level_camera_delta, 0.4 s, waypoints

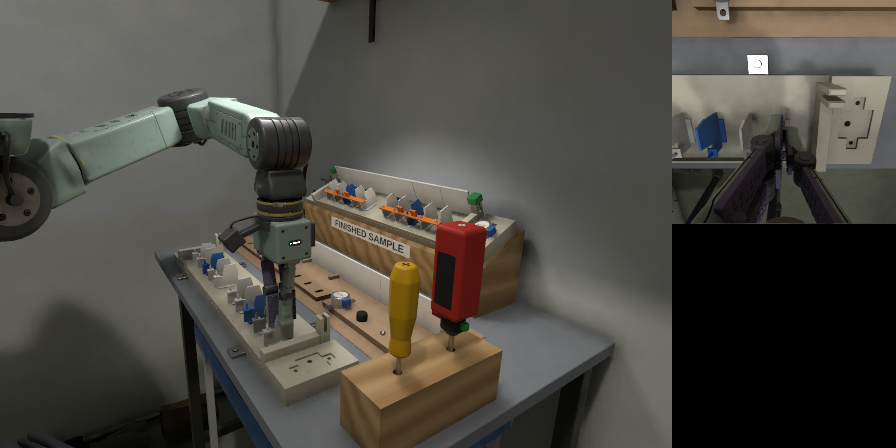R -75 279 534, 0 100 0, 54 0 -84, 2. Base. Camera 339, 0 26 97, 100 -1 0

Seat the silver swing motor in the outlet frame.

R501499501500500500514 B500500500
